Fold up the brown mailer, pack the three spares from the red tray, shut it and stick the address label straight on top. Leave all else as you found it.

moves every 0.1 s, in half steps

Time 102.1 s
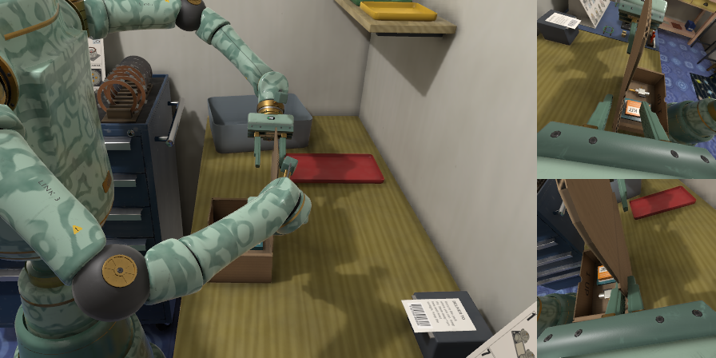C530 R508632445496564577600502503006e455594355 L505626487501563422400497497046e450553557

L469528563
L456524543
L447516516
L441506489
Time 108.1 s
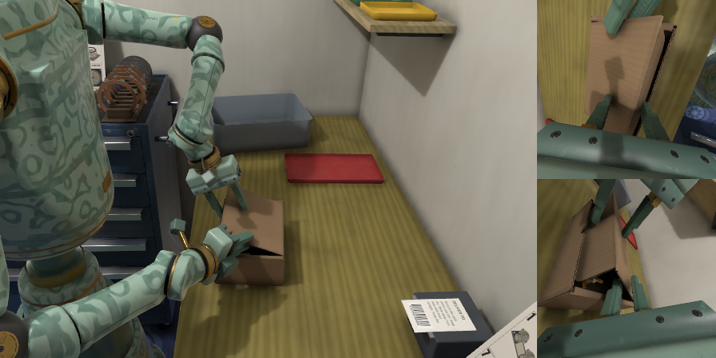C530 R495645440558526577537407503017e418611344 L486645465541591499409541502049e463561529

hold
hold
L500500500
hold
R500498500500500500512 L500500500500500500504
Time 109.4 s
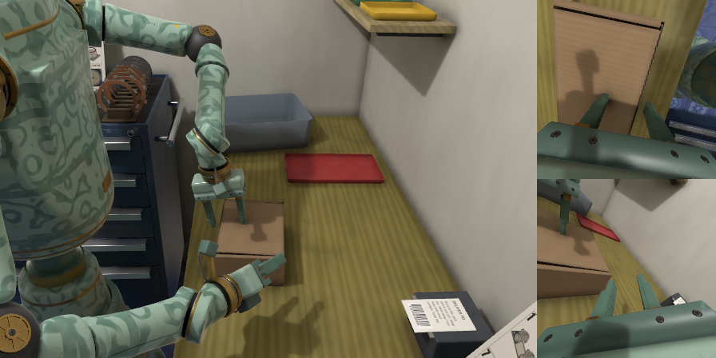C530 R511641418565515575561431461035e430595333 L482653463517599500401517502060e463566527

R555506474558528551500 L497510501
R557506475558528551500
R557508475559528551500
R558508473560528550500
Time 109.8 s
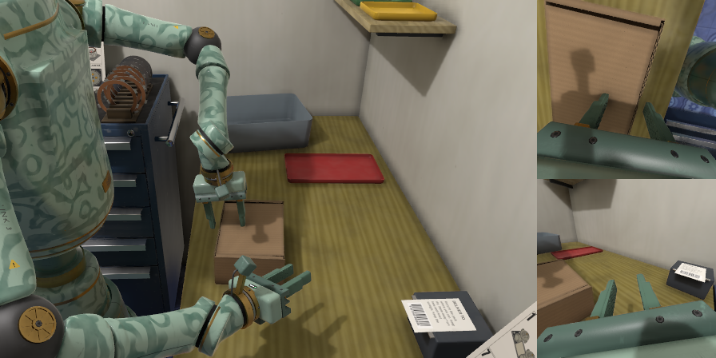C530 R523642412575508566566480427035e435597338 L482654463514599500401514502060e463567527

R558508473558528551500e523502520
R558508473558528551500e524500519
R555510474559528551500
R556512472559528551500
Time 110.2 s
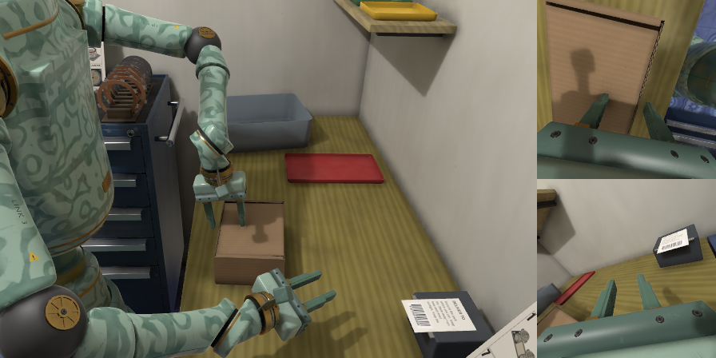C530 R533644407583510555551529419035e440598342 L482654463514599500401514502060e463567527

R556510472558528549500
R555510474558528549500
R555510474558528551500
R553514473558528551500
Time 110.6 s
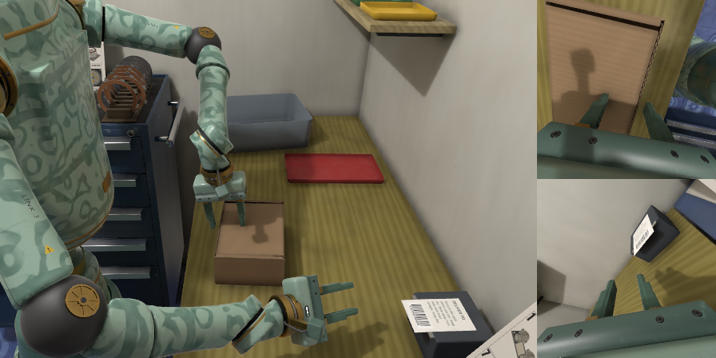C530 R545646401588518544517575436035e444597346 L482654463514599500401514502060e463567527

R553514473558528551500
R553514475558528551505
R547512476551524545500e535480524
R537510483544520537500
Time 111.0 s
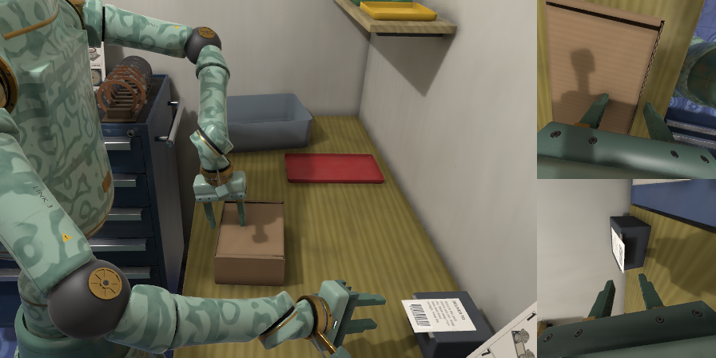C530 R557649395587533537474594478040e451595351 L482654463514599500401514502060e463567527

R524506487529514523500
hold
hold
hold
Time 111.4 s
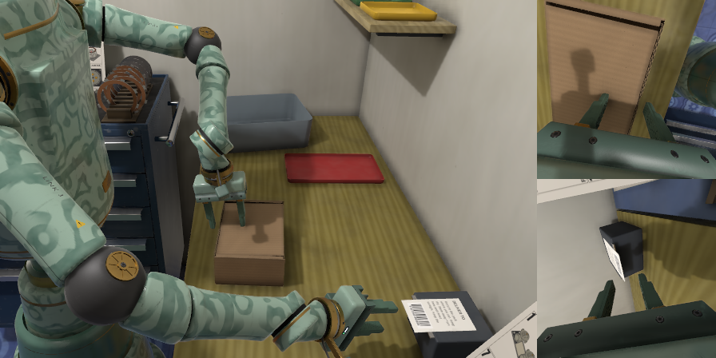C530 R560650393585537537464593492040e454592352 L482654463514599500401514502060e463567527

R513500502500506500500 L500480504
R524502505500512500500 L504460511499500502495
R532504511500518500500 L516454535493502505500
R536506513497520501500 L528462561487500509489
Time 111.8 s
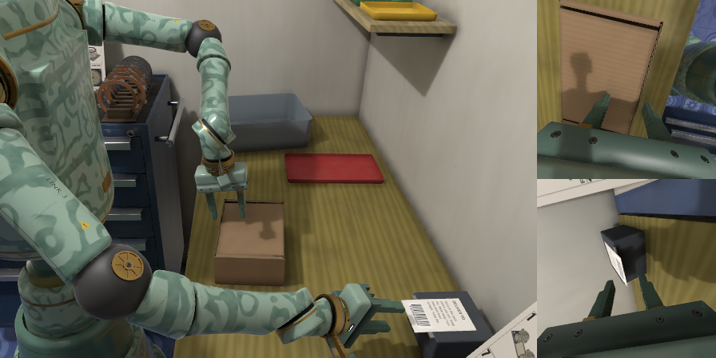C530 R563650394587537532463593494040e455595358 L483649465514599499401514502055e462563531

R542504514497518501500 L535474578484500510500e472478580
R544502510498514499500 L538480581484500510500e469484572
R537504507 L539484579486502511500
R526504506500502500460 L538484577486502511491
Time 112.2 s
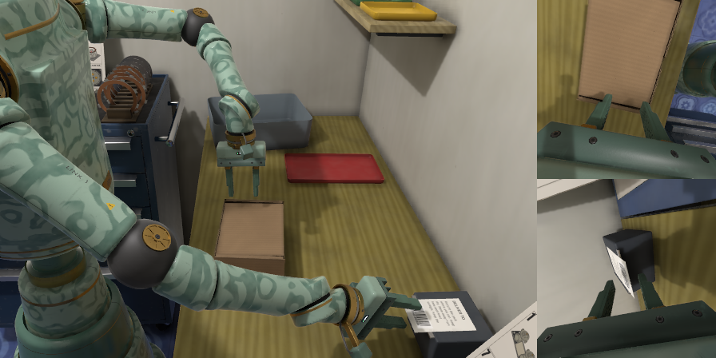C530 R573651397590537522463593498040e461595371 L492643482505599487400505502049e456560547

R515502505e516488544 L532486567487500509500e473498542
Re512486535 L525488553489500508500
L517490528494500504500
L506504510
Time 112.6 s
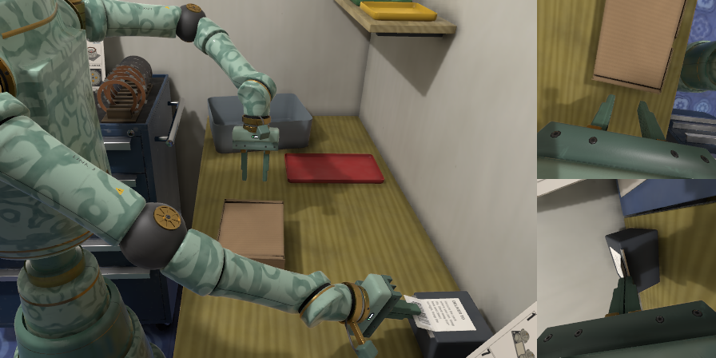C530 R574650397591535522464593498000e463593376 L497640494499598479400500502040e452559553

hold
hold
hold
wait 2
L504502500
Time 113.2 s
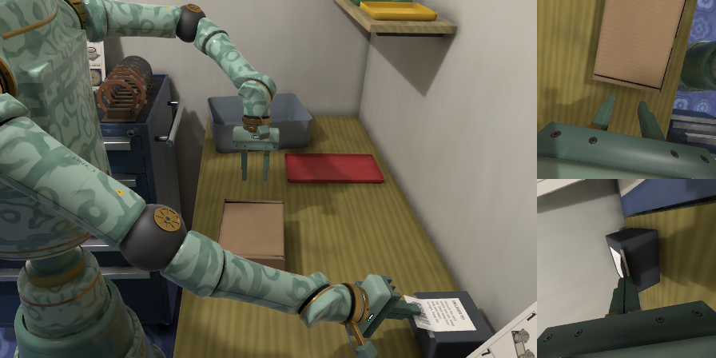C530 R574650397591535522465594499000e463593376 L497641494500598479400500502040e452559554

hold
hold
L503500499
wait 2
R502508501
Re497506505
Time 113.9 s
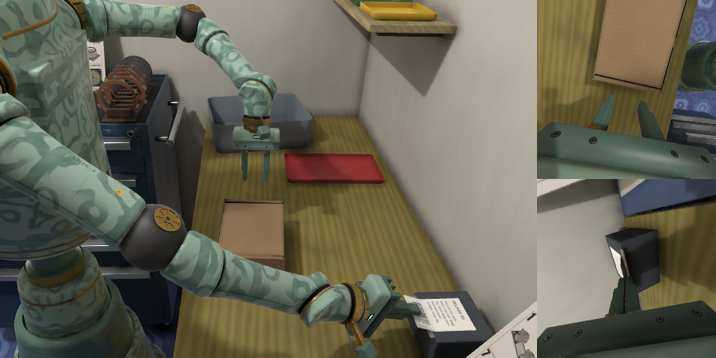C530 R574650397591535522464593499000e463593376 L497641494500598479400500502040e452559553

hold
hold
R493506514499500506500e476530499
R489492508500500504500e456552490
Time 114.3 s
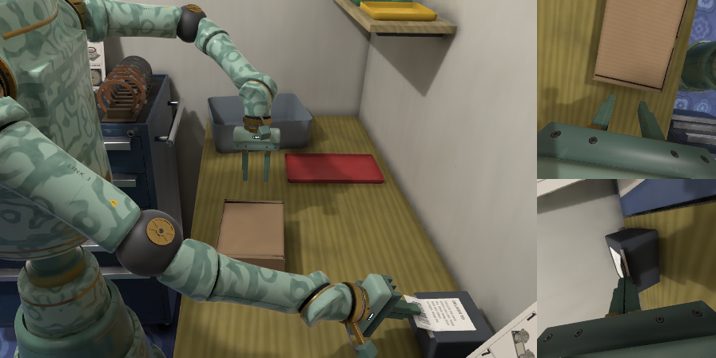C530 R574650398591536522463593499000e462595376 L498641493499598479400500502040e452559553

R479476506e437570496
R476460486497502501500e432568498
R464450478496502498500e431562500
R444448483
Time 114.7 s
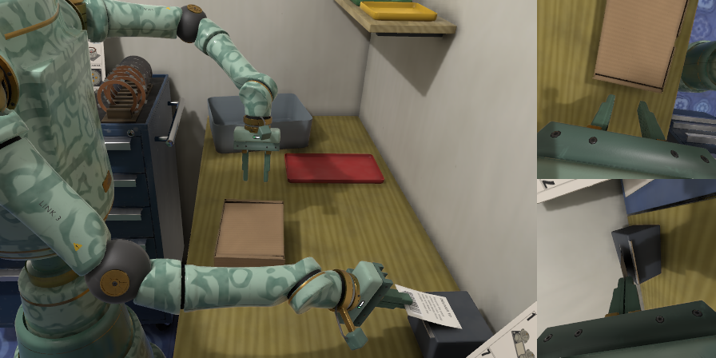C530 R568643397590538522462592498000e449609376 L497641494499598479400500502040e452560554

R424440487
R411436494501496498500
R409440509501486498500
R413458531501468498500
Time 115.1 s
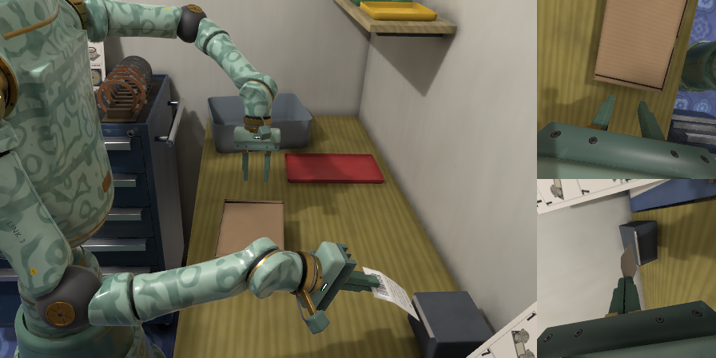C530 R550631397589537528463593495000e431619372 L497641494499598479400500502040e452559553

R420478550501452498500
R427492558500444500500
R431498560502442501500
R430500557502444501500
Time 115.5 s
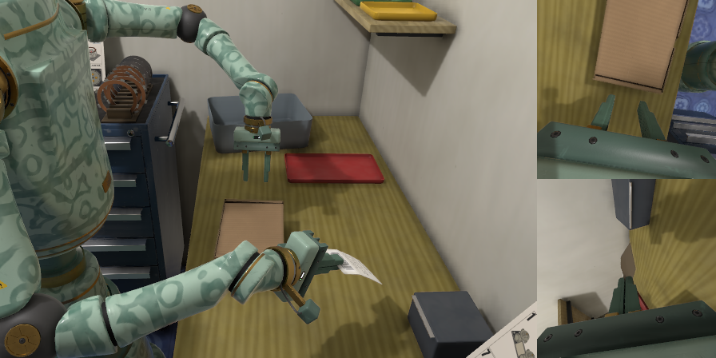C530 R537629407575537554466593483000e427613353 L498641494499598479400500502040e452559553

R430500552502444501500e513460446
R431498551501444503500e513476473
R431498551501444503500
R429498550502444501500
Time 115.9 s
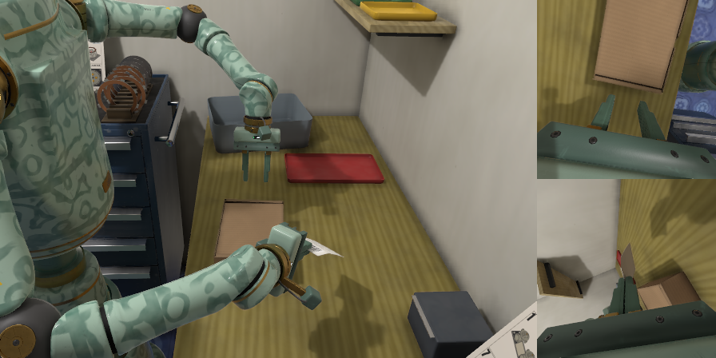C530 R521629419545538581476592470000e429608346 L498641494499598479400500502040e452559553

R427496549502444501500
R428496547502444501500
R429498545502444501500
R428498547502444501500
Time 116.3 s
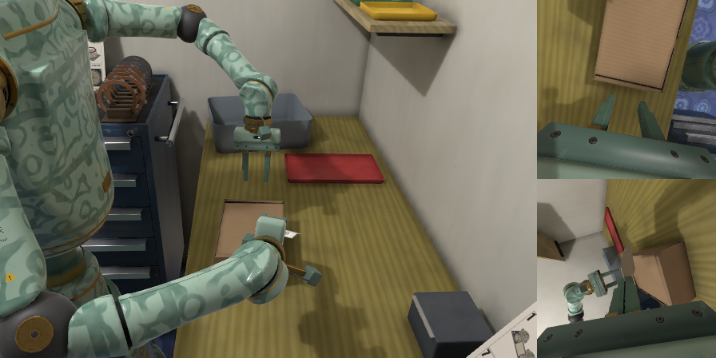C530 R509629427516537591487593464000e433606347 L498641494499598479400500502040e452559553

R432502556502446501500
R444512573502456501500
R460518585500468500500
R478520581
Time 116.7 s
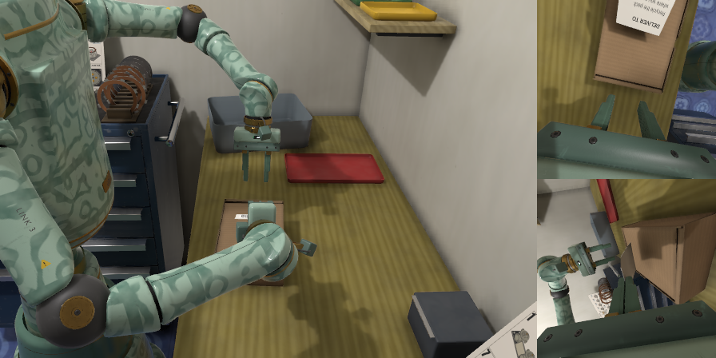C530 R497632444486537592500593463000e441607356 L498641494499598479400500502040e452559553

R492518561
R498510530
R499502506500500500500
hold
